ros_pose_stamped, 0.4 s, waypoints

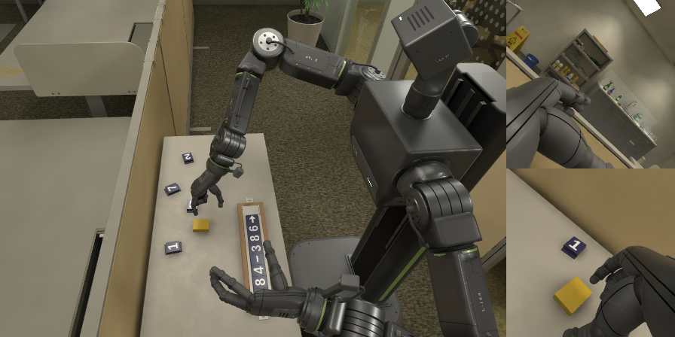R 544 1 62, -12 26 -96, 96 26 -5, 40, tips 13 3 104, 12 75 106, 5 37 62, -8 34 55, -18 33 50. L 478 312 339, 45 -89 3, -89 -45 -5, 81, tips 13 10 103, 18 -89 104, 3 -89 105, -11 -90 102, -24 -88 86. Base. Camera 510 568 829, -11 -68 -73, -99 11 4
right_pose: {position: {x: 0.5440, y: 0.0013, z: 0.0619}, orientation: {x: -0.603, y: -0.784, z: -0.066, w: 0.130}}
right_gripper: {position: 0.0399}
right_thumb: {thumb_x: 0.0127, thumb_y: 0.0035, thumb_z: 0.1043}
right_index: {index_x: 0.0122, index_y: 0.0753, index_z: 0.1057}
right_middle: {middle_x: 0.0054, middle_y: 0.0367, middle_z: 0.0621}
right_ring: {ring_x: -0.0080, ring_y: 0.0341, ring_z: 0.0550}
right_little: {little_x: -0.0180, little_y: 0.0325, little_z: 0.0501}
left_pose: {position: {x: 0.4777, y: 0.3120, z: 0.3386}, orientation: {x: 0.582, y: -0.380, z: 0.620, w: 0.364}}
left_gripper: {position: 0.0806}
left_thumb: {thumb_x: 0.0126, thumb_y: 0.0103, thumb_z: 0.1033}
left_index: {index_x: 0.0178, index_y: -0.0890, index_z: 0.1043}
left_middle: {middle_x: 0.0033, middle_y: -0.0895, middle_z: 0.1053}
left_ring: {ring_x: -0.0106, ring_y: -0.0901, ring_z: 0.1021}
left_little: {little_x: -0.0236, little_y: -0.0879, little_z: 0.0857}
base: {forward: 0.0000, left: 0.0000, turn_left: 0.000}

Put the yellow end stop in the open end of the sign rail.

right_pose: {position: {x: 0.5671, y: 0.0077, z: 0.0493}, orientation: {x: -0.716, y: -0.673, z: -0.137, w: 0.126}}
right_gripper: {position: 0.0400}
right_thumb: {thumb_x: 0.0127, thumb_y: 0.0031, thumb_z: 0.1042}
right_index: {index_x: 0.0122, index_y: 0.0755, index_z: 0.1057}
right_middle: {middle_x: 0.0054, middle_y: 0.0367, middle_z: 0.0617}
right_ring: {ring_x: -0.0080, ring_y: 0.0335, ring_z: 0.0555}
right_little: {little_x: -0.0172, little_y: 0.0322, little_z: 0.0496}
left_pose: {position: {x: 0.4781, y: 0.3117, z: 0.3385}, orientation: {x: 0.582, y: -0.381, z: 0.620, w: 0.363}}
base: {forward: 0.0001, left: -0.0001, turn_left: 0.000}
